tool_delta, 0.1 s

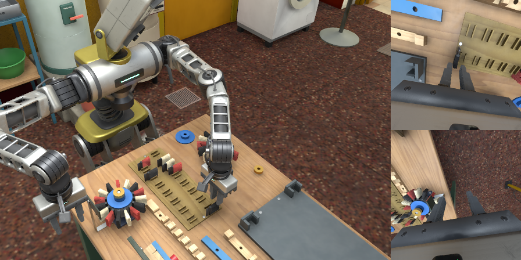R -301 823 554, 0 100 0, -78 0 -62, 50. L 89 942 732, 0 100 0, -64 0 77, 18. Base. Camera 1010, 2 67 74, 100 -2 0

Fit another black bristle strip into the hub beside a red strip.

L500499506500500500500
